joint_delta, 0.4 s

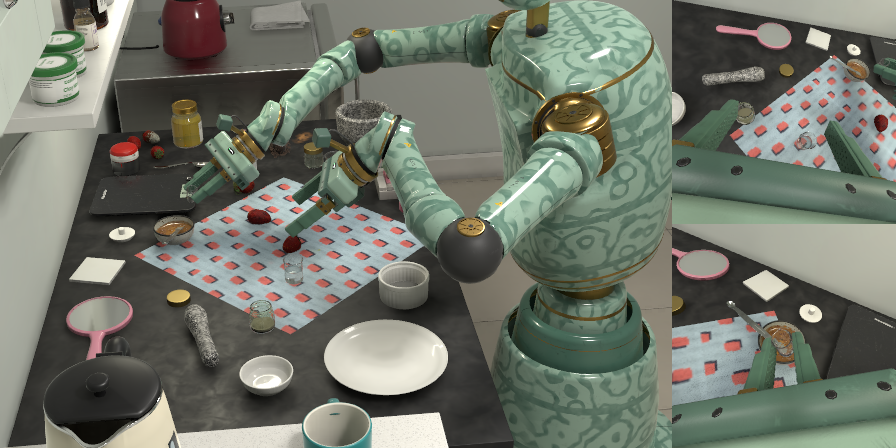R joints 96 27 -97 78 43 -42 -128, 760 -97 99, 80 28 -52, 50 -80 34, 20. L joints 89 51 -73 132 70 -100 -79, 562 171 187, 76 -10 -65, -13 -99 0, 101. Torso joints 204. Base. Camera 565 1678 1016, -4 -87 -49, -100 6 -3

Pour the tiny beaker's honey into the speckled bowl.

R486586497708514495524495 L500500500500500500500500 B500500500
